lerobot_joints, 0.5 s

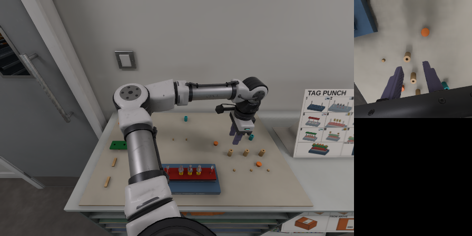R joints -25 103 88 108 -103 -89 7, 648 -236 991, -1 0 -100, 100 -1 -1, 38. Torso joints 657. Base. Head 0 42. Camera 253 0 1455, 74 0 -67, 0 -100 0
{"j1.pos": -25.0, "j2.pos": 102.5, "j3.pos": 87.6, "j4.pos": 108.1, "j5.pos": -103.3, "j6.pos": -88.7, "j7.pos": 7.3, "grip.pos": 34, "t1.pos": 656.9, "forward.pos": 0.0, "left.pos": 0.0, "turn_left.pos": 0.0, "pan.pos": -0.1, "tilt.pos": 42.1}

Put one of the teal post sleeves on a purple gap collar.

{"j1.pos": -6.3, "j2.pos": 99.4, "j3.pos": 93.0, "j4.pos": 84.1, "j5.pos": -100.1, "j6.pos": -88.6, "j7.pos": 13.1, "grip.pos": 34, "t1.pos": 656.4, "forward.pos": -0.1, "left.pos": -0.1, "turn_left.pos": 0.0, "pan.pos": -0.1, "tilt.pos": 42.1}
